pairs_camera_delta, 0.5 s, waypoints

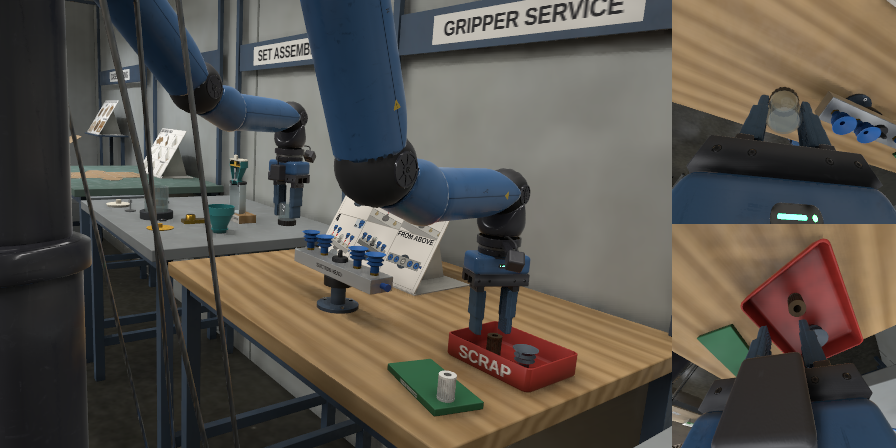R 257 168 925, -5 98 18, 98 1 19, 42. L -118 -30 1338, -5 98 18, 74 16 -65, 42. Base. Camera 387, 5 -98 -18

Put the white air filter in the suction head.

R: position x=-100 y=+25 z=-148 rotation rx=+0.0 ry=+0.0 rz=+0.1 | L: position x=+0 y=+0 z=-1 rotation rx=+0.1 ry=+0.0 rz=+0.0 grip=-12 | base forward=+0 left=+0 turn_left=+0.0
